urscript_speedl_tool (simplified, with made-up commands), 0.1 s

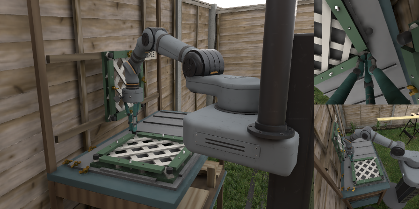R -121 403 1251, -1 100 0, -99 -1 16, 10. Base. Camera 476, 0 22 98, 100 1 0

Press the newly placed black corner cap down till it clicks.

speedl(in_tool([-0.001, 0.001, 0.031, 0.00, 0.00, 0.00]), a=5)
rq_move(235)
set_base([0.000, 0.000, 0.00])
